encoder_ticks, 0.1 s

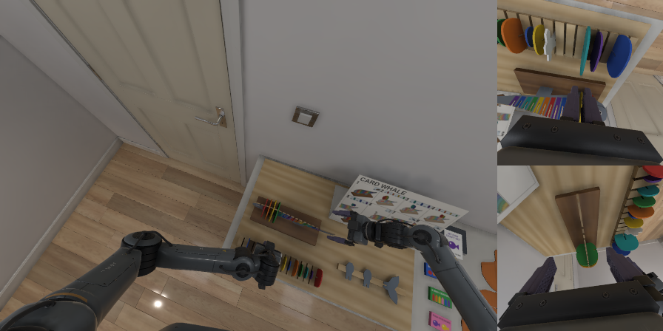R joints -6 55 -18 90 -58 2 8, 349 -323 223, 15 60 -79, -97 24 0, 94. L joints 23 14 -95 95 -7 -77 88, 237 -66 172, 34 -7 -94, 25 97 2, 11. Torso joints 772. Base. Camera 218 8 1041, 39 5 -92, 13 -99 0
1976,2670,1844,3075,1384,2076,2136,94,2311,2204,967,3125,1970,1174,3048,11,772,0,0,2048

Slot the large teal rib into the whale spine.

1977,2669,1844,3074,1384,2076,2135,94,2326,2207,875,3132,2010,1173,3105,11,772,0,0,2048
